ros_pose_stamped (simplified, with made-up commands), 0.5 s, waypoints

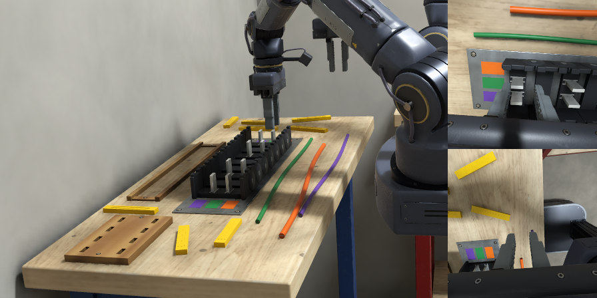R 301 -353 165, 0 0 -100, -100 2 0, 20. L 433 -177 68, 0 0 -100, 4 100 0, 34. Base. Camera 42 1360 421, 31 -92 -25, -95 -30 -8
right_pose: {position: {x: 0.3006, y: -0.3535, z: 0.1655}, orientation: {x: 0.702, y: -0.712, z: 0.000, w: 0.003}}
right_gripper: {position: 0.0203}
left_pose: {position: {x: 0.4330, y: -0.1775, z: 0.0680}, orientation: {x: 0.019, y: 1.000, z: 0.002, w: 0.000}}
left_gripper: {position: 0.0339}
base: {forward: 0.0000, left: 0.0000, turn_left: 0.000}

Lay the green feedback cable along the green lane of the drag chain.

right_pose: {position: {x: 0.3214, y: -0.3023, z: 0.1248}, orientation: {x: 0.706, y: -0.708, z: 0.000, w: 0.000}}
left_pose: {position: {x: 0.4022, y: -0.0166, z: 0.0850}, orientation: {x: 0.274, y: 0.962, z: 0.001, w: -0.001}}
left_gripper: {position: 0.0199}
base: {forward: -0.0001, left: 0.0001, turn_left: 0.000}
